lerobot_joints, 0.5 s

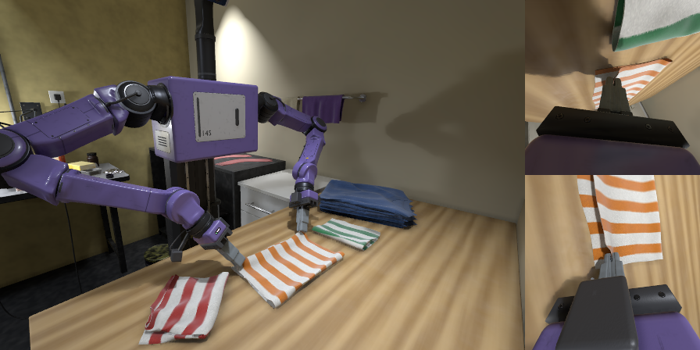R joints 30 71 103 132 -146 -38 -6, 374 -129 855, 42 50 -76, 88 -3 47, 2. L joints 39 72 96 129 -138 -34 -16, 384 135 855, 38 -53 -76, 88 -3 47, 2. Torso joints 829. Base. Camera 806 -462 1230, -69 67 -26, 70 72 1
{"right_j1.pos": 29.5, "right_j2.pos": 70.7, "right_j3.pos": 103.2, "right_j4.pos": 131.8, "right_j5.pos": -145.7, "right_j6.pos": -38.3, "right_j7.pos": -6.1, "right_grip.pos": 2, "left_j1.pos": 39.3, "left_j2.pos": 71.6, "left_j3.pos": 95.5, "left_j4.pos": 129.4, "left_j5.pos": -137.6, "left_j6.pos": -34.1, "left_j7.pos": -15.8, "left_grip.pos": 2, "t1.pos": 828.8, "forward.pos": 0.0, "left.pos": 0.0, "turn_left.pos": 0.0}

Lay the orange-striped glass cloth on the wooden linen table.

{"right_j1.pos": 26.6, "right_j2.pos": 70.8, "right_j3.pos": 103.4, "right_j4.pos": 131.8, "right_j5.pos": -152.3, "right_j6.pos": -36.9, "right_j7.pos": -3.4, "right_grip.pos": 3, "left_j1.pos": 36.2, "left_j2.pos": 71.8, "left_j3.pos": 96.0, "left_j4.pos": 129.7, "left_j5.pos": -144.4, "left_j6.pos": -32.6, "left_j7.pos": -12.5, "left_grip.pos": 3, "t1.pos": 828.8, "forward.pos": 0.0, "left.pos": 0.0, "turn_left.pos": 0.0}
